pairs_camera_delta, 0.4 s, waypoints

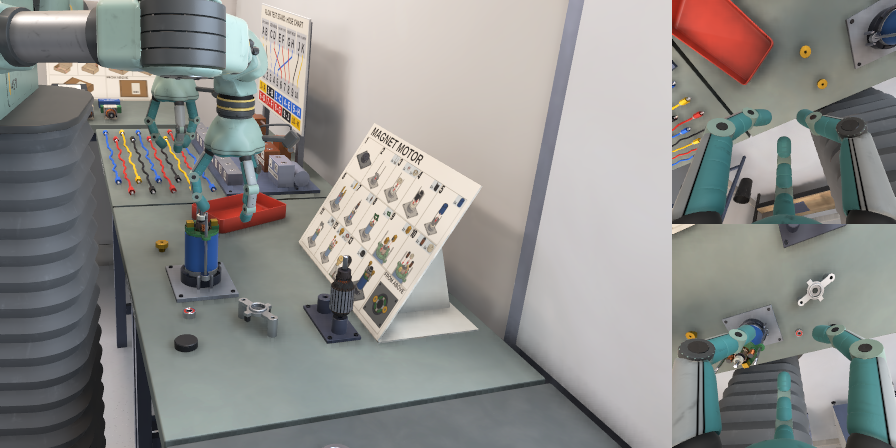R -170 -33 1142, -8 93 36, -43 29 -86, 74, tips 0 -45 147, 38 23 147, -39 23 147. L -330 -167 1421, -8 93 35, 41 35 -84, 34, tips 0 25 146, 21 -13 147, -22 -12 147. Base. Camera 1378, 8 -93 -36

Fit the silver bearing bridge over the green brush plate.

R: position x=+29 y=+90 z=-13 rotation rx=-3.3 ry=+39.1 rz=+15.2 grip=+1 thumb thumb_x=+0 thumb_y=+0 thumb_z=+0 index index_x=+0 index_y=+0 index_z=+0 middle middle_x=+0 middle_y=+0 middle_z=+0 | L: position x=+0 y=+0 z=+0 grip=-1 thumb thumb_x=+0 thumb_y=+0 thumb_z=+0 index index_x=+1 index_y=+0 index_z=+0 middle middle_x=+0 middle_y=+0 middle_z=+0 | base forward=+0 left=+0 turn_left=+0.0
